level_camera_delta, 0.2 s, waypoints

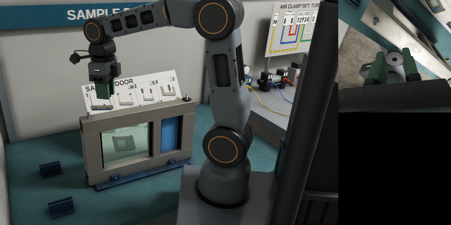R -181 361 862, 1 100 0, 20 0 98, 30. Base. Camera 1453, 1 44 90, 100 -3 0

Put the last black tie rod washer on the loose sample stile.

R459514486500501501486 B500500500
